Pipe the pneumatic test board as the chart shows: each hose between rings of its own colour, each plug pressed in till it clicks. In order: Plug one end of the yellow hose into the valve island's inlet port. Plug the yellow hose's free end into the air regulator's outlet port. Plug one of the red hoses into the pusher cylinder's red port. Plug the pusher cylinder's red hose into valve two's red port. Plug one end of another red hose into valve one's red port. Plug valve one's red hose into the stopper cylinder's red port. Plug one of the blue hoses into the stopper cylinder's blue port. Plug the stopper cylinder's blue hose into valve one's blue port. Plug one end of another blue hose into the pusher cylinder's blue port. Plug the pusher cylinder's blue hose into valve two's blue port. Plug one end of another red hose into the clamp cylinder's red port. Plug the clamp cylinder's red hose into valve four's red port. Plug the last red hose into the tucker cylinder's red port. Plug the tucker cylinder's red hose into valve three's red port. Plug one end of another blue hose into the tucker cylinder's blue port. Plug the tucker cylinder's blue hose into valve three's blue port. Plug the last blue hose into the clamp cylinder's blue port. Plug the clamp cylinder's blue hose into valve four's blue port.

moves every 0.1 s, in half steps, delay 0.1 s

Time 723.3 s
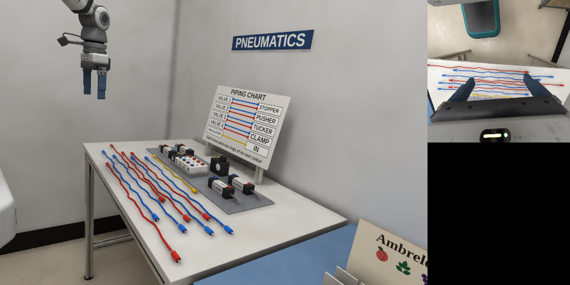C514 R409530470500600499431501573110e379435390

hold
B503500505
B511500517
B521501535
R500502504 B530501555
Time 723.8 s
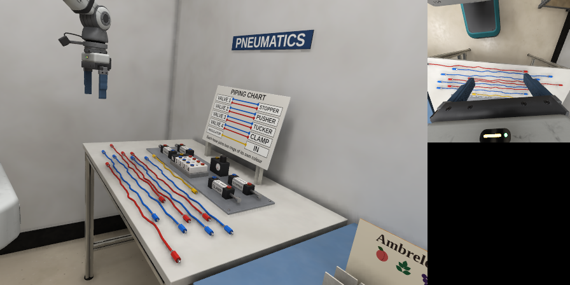C514 R409530472500600499431501572110e380435391

B537502572
B543503586
R499500503 B547505594
B545504594
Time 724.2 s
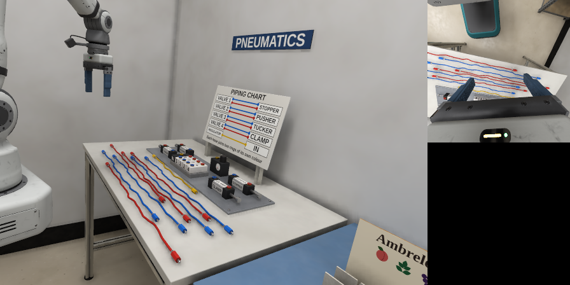C514 R404530487500600499422501563110e386435404

B540504592
B535508576
B526510551
B512508525
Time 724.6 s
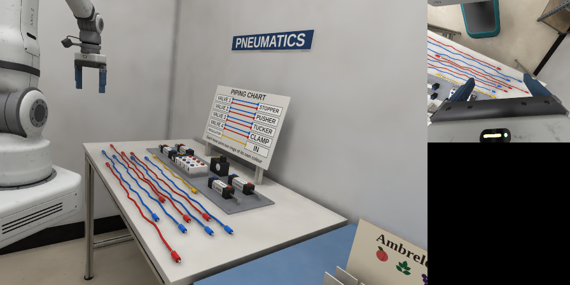C514 R390530506501600500410501544110e391435421

R505494488
R502496492
R499502503
hold
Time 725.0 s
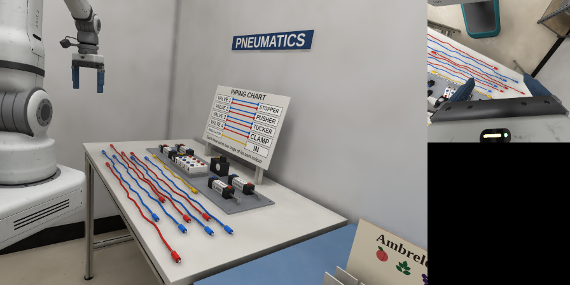C514 R387530508501600499408501540110e392435423

hold
hold
hold
hold
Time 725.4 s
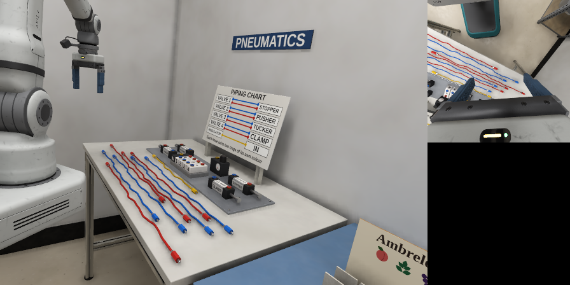C514 R387530508501600499408501540110e392435423

R514498512500516507460 B500500500
R530496527499532514460
R544496535499540522460
R547496540498544524460
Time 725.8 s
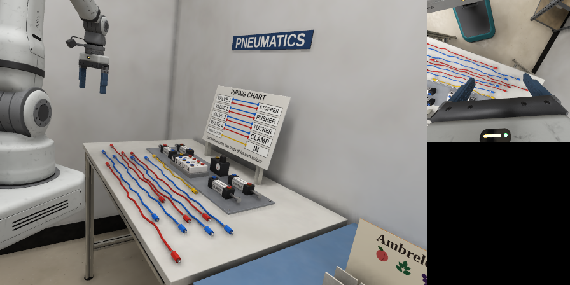C514 R391530512493600500416495553104e392436425

R547494540497546523460
R547494540499548522460
R547494540500548523460
R547494540500546523460
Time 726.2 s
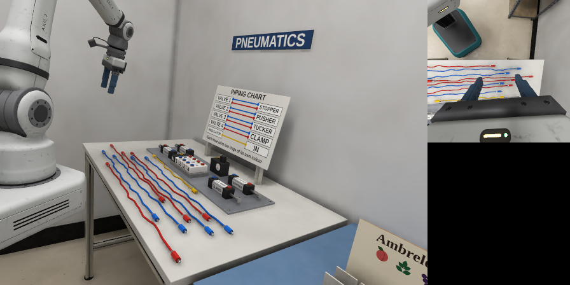C514 R401529521476597504442482579068e397438432

R547494540498546524460
R545494541498546524466
R547496540499546522500
R547494540499546522500
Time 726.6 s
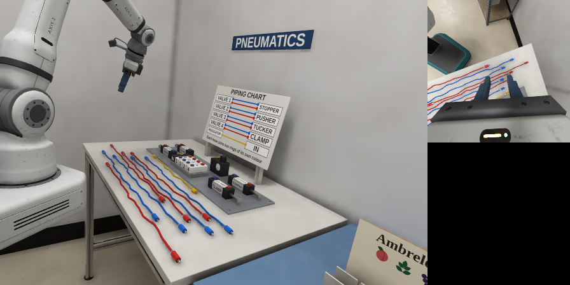C514 R411528529462591514476476594032e403440439

R545492541500548523500
R545496541500548523500
R547494540500546523500
R547494540498546524500
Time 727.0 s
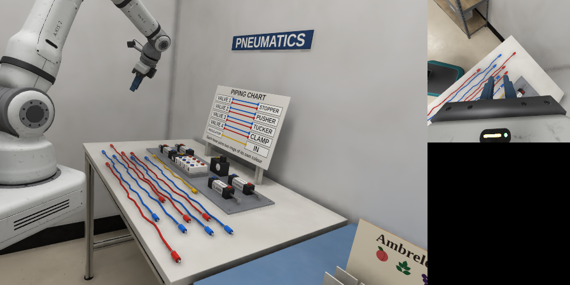C514 R422527538454584528515476596020e409442443

R547494540498548524500
R547494540499548522500
R547494540499546522500
R547494540500546523500
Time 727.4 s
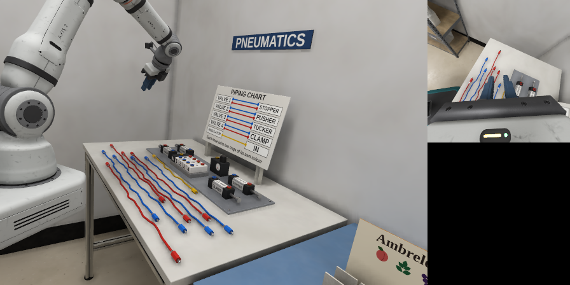C514 R432525547453577544552483584020e415445446

R547494540500548523500
R546494538499546522500
R541494534500540519500
R533496529500534516500
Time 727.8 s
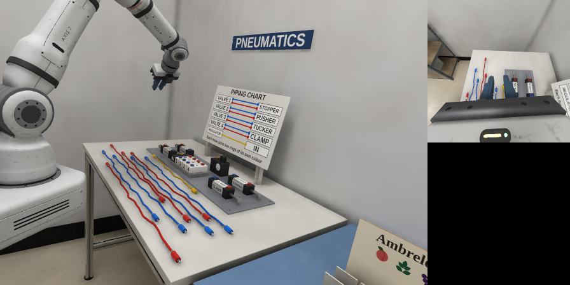C514 R442524555458569559579495561020e419447448

R518498515501520509500
R505498504
hold
R500500500500500500500
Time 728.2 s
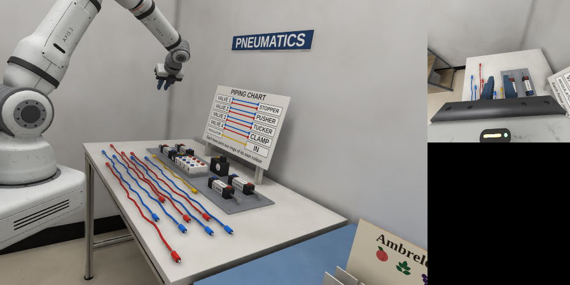C514 R445524558462567564586500551020e420448449

hold
R500504500
R500512500e500512500
R500520500e500524500
R499528498e499532498
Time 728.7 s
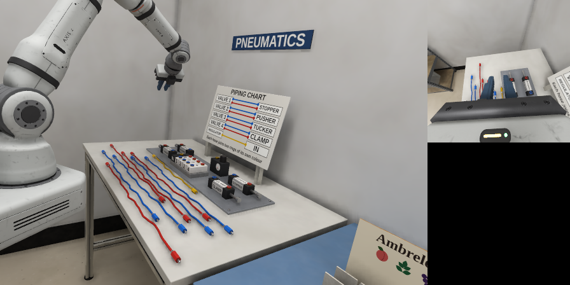C514 R445525558462567564586500551020e420449449

R499534498e499536498
R500542500e501542502
R500550500e502544503
R500552500e502544503
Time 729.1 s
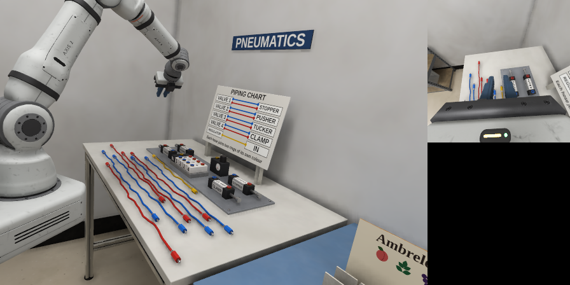C514 R445532558462567564586500551020e420456449

R500546500e501542502
R500540500e500542500
R500540500e500542500
R499542498e500542500
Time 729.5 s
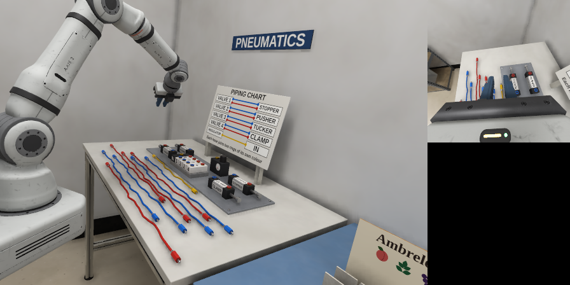C514 R445543558462567564586500551020e421466450

R499540498e500542500
R500540500e500542500
R500542500e501542502
R500540500e500542500
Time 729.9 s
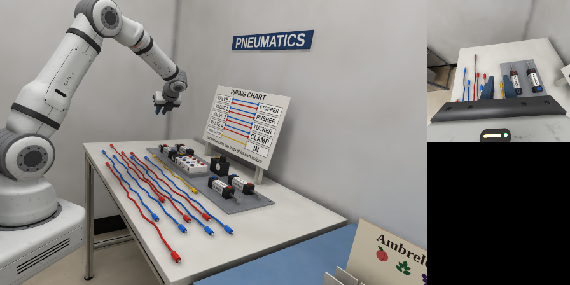C514 R445551558462567564586500551020e421475450

R500542500e500542500
R502540499e500542500
R502538499e500542500
R500540500e500542500
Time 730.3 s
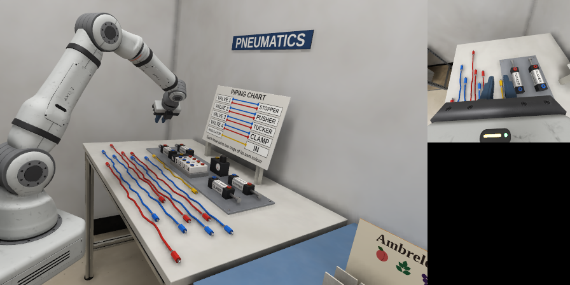C514 R445562558462567564586500551020e421484450

R499544498e500542500
R500542500e500542500
R500540500e500542500
R500540500e500542500
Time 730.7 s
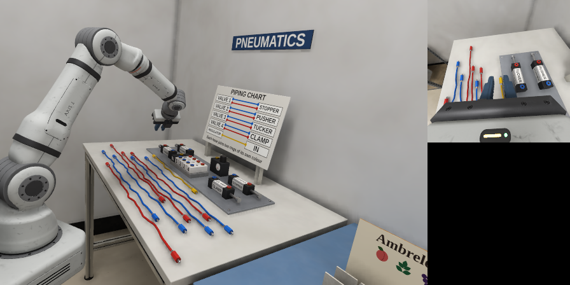C514 R446571558462567564586500551020e421493450

R500540500e500542500
R500542500e500542500
R499542498e500542500
R499542498e500542500
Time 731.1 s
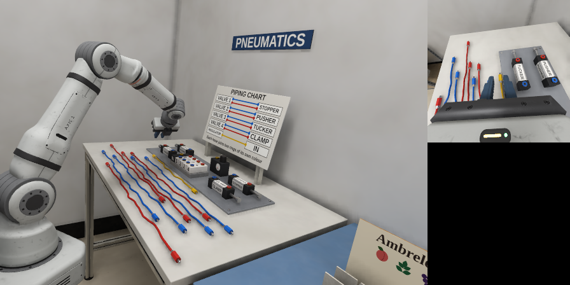C514 R446580558462567564586500551020e421502450

R500540500e500542500
R500540500e501542502
R500540500e500542500
R500536500e499542498
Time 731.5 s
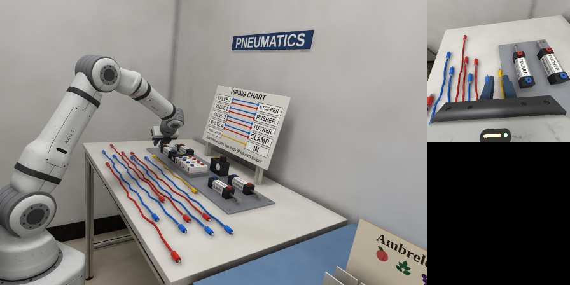C514 R445588558462567564586500551020e421512450

R500528500e498540497
R500520500e499528498
R500512500e500514500
hold
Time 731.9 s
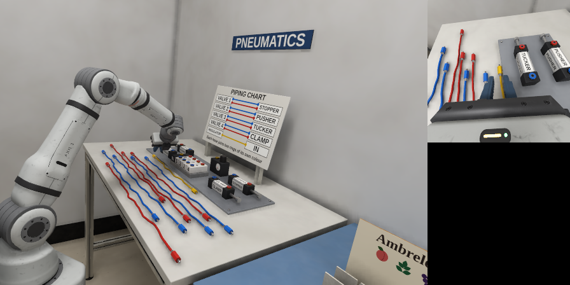C514 R445595558462567564586500551020e420520449

hold
hold
hold
hold
R493506511
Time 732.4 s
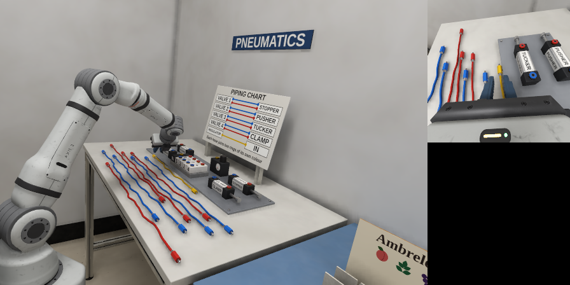C514 R445596558462567564586500551020e420520449

R486512527500498500500
R478518538500496500500
R478522541501496502500
R481524534
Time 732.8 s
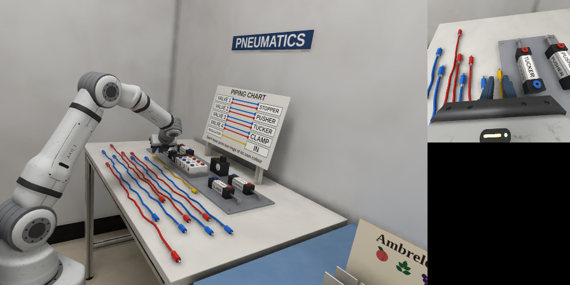C514 R443598563461567563585500553020e421522453

R486524524500498500500
R490520515
R493518509
R488510500
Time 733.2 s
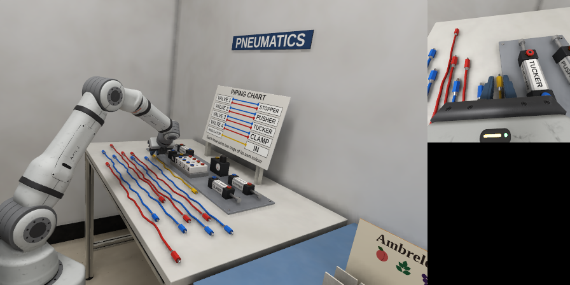C514 R440604569460567562584500554020e421525458

R482502490
R480500486
R484500489
R492504495
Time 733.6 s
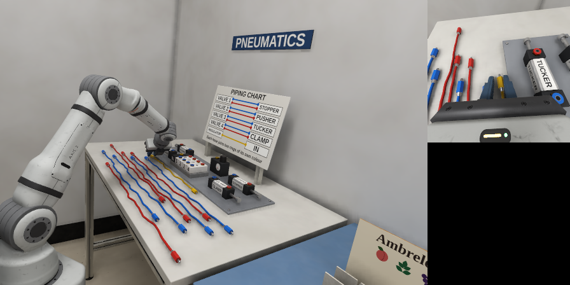C514 R437605568460567563584500554020e420524457

R501506502
R504510502
R503510501
hold
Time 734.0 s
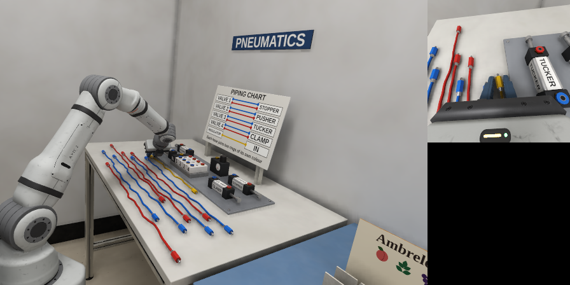C514 R436606567460567563584500554020e420524458

R500504500
R500502500
hold
R500502500500500500480
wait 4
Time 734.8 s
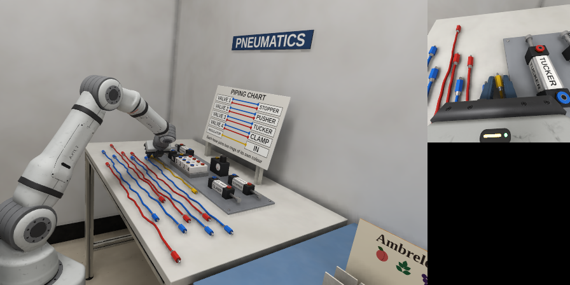C514 R436607567460567563584500554020e420525458

hold
hold
hold
R501498502
R501478502498500497500
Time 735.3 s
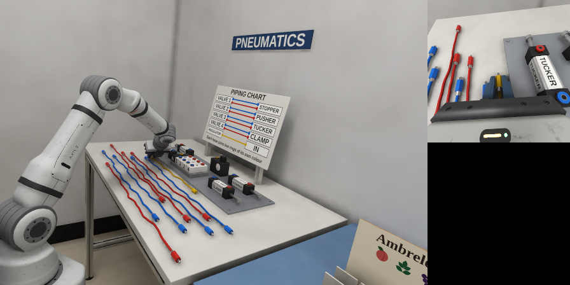C514 R436607567460567563584500554013e420525458

R500456500495496491500
R496444498492486479500
R499448498487478466500
R503450498483474459500
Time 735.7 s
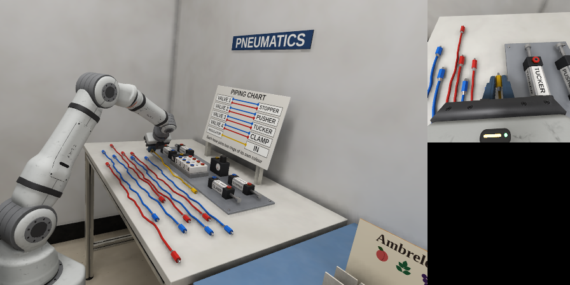C514 R436598567463574557580494560013e418523456

R509452495483474459500
R519458489483474459500
R528464484485474458500
R534470480485474458500
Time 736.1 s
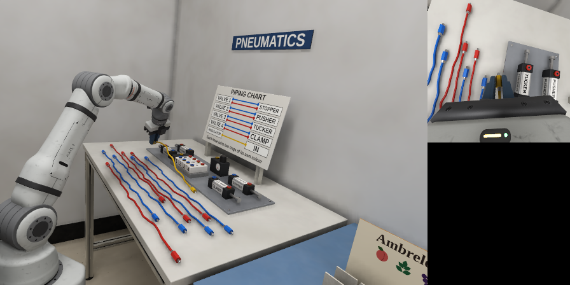C514 R438589566477588542565482574013e415523457

R537476476483474459500
R541482476483474459500
R541486476485474458500
R541488476484474456500
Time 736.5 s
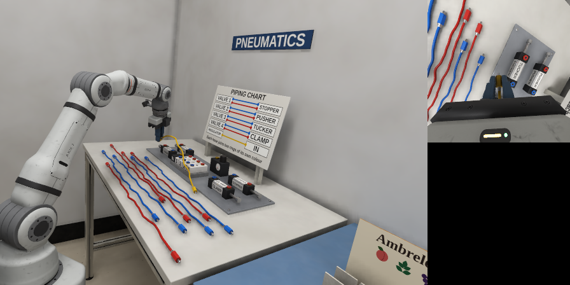C514 R447584561498596528542475587013e413523458

R543488475484474456500
R545488474483474459500
R542488473483474459500
R543490475485476458500
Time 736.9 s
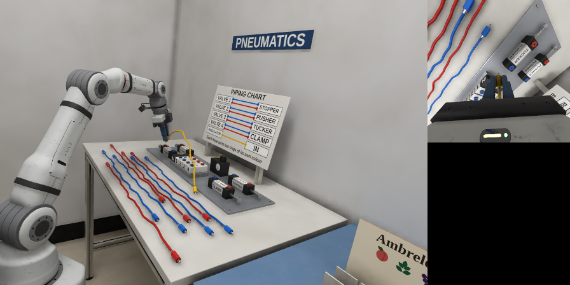C514 R457581555527595517512479597013e410522457

R544492476485476458500
R544494476485474458500
R544500481483474459500
R541516490486480464500
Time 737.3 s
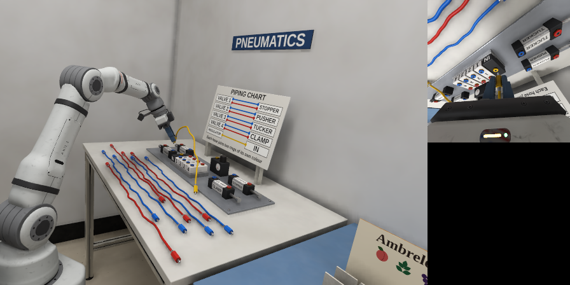C514 R467579550552584514488491599013e408519454

R533532501489486474500
R525534504495492487500
R520526502500496496500
R512514500
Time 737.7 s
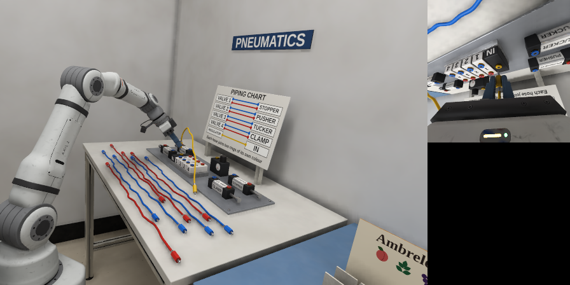C514 R473585549564576514478501597013e408520454

hold
hold
R500500500
hold
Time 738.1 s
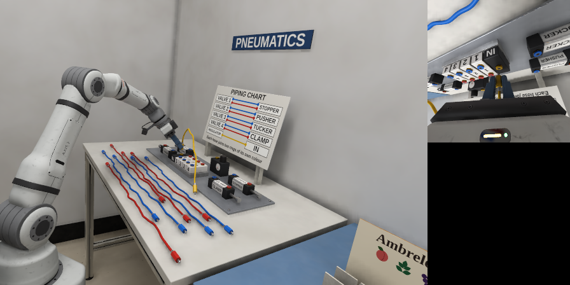C514 R474586550564576515477500597013e408520455

hold
hold
R499502503499500498500
R500508504
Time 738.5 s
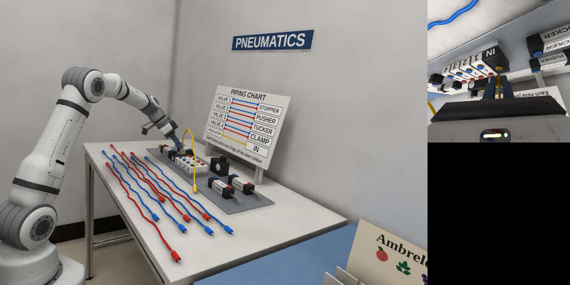C514 R474586550564576515477500597013e408520455

R502510503
R501510502502500499500
R500512500
R499516498
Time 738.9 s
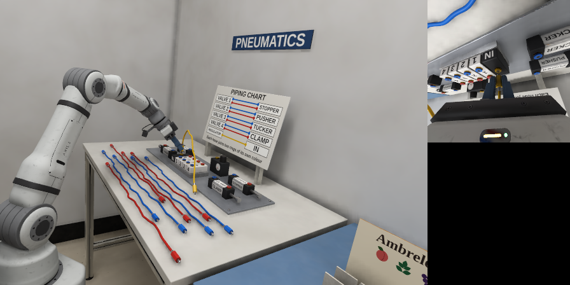C514 R475589550564575515477500597013e409521456

R500520500
R500526500
R500530500
R500534500
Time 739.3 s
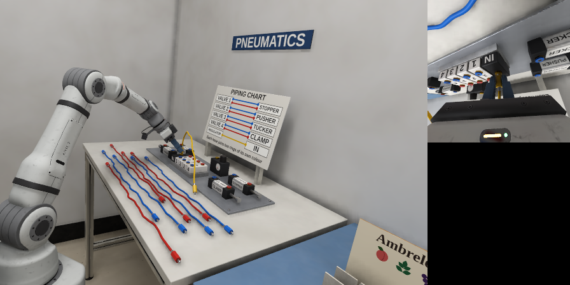C514 R475591550566574516477499597013e409521456

R500534500
R500524500
R500518500
R500510500
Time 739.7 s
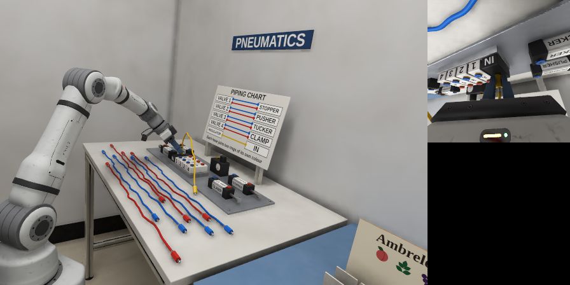C514 R475592550566573516477500597013e408521457

R500504500
R500500500
R499498498
hold
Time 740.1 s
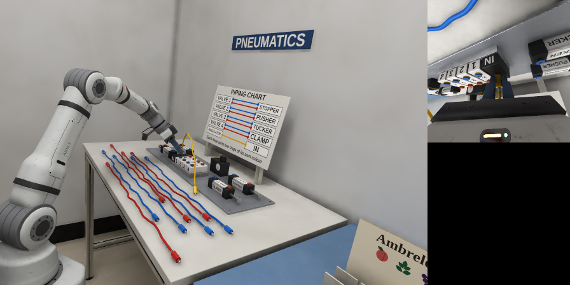C514 R475592550565575515477500597013e409521457

hold
hold
hold
hold
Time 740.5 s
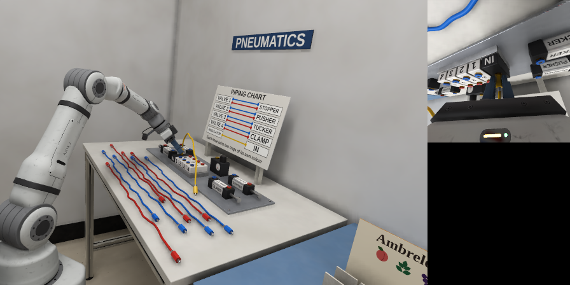C514 R475592550565575515477500597013e409521456

hold
hold
R499498498498500501510
R499498498498500501507
hold
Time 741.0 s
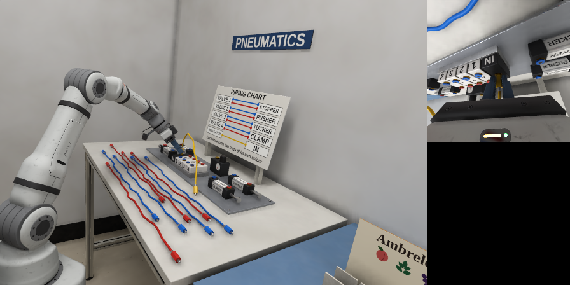C514 R475592550564575515477500597013e409521457

hold
R490494499
R474484495
R465472472
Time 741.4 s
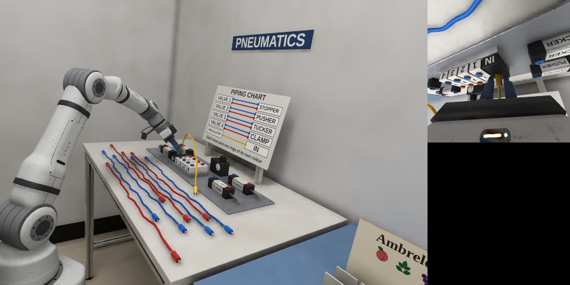C514 R473591550564575515477501597020e408521456

R468464442498496504500
R492464416493488511500
R524476400486476520500
R546488389481470527500
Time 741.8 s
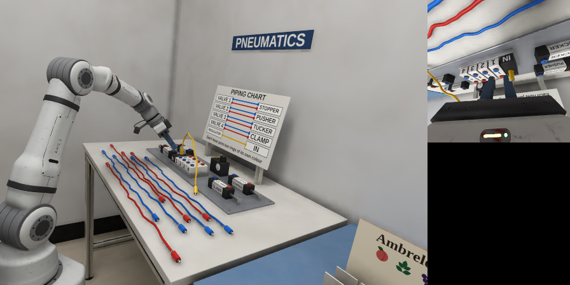C514 R468584539561578516473502596020e405514444

R554490387481468527500
R552490388481468527500
R554492387480468528500
R554490387479466527500
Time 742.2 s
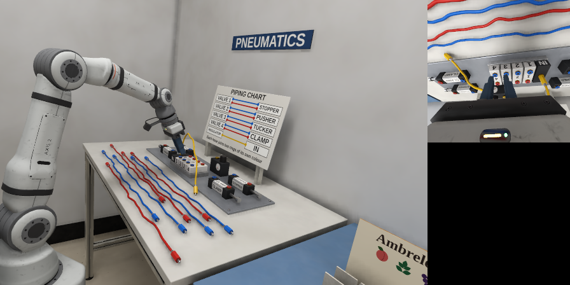C514 R480582511537592516448506585020e406510428

R554490387479466527500
R553492385479466527500
R555498384480466528500
R544514405480470526500
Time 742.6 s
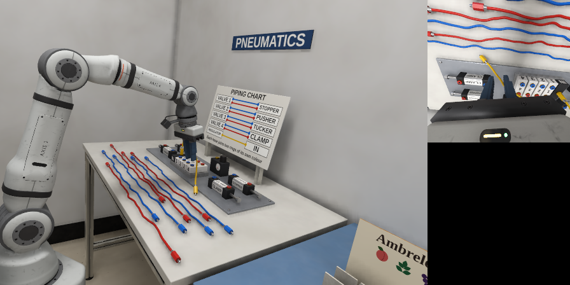C514 R491580486514599509427504568020e410509423

R528538442482476520500
R513550474487484513500
R506546490
R500528496
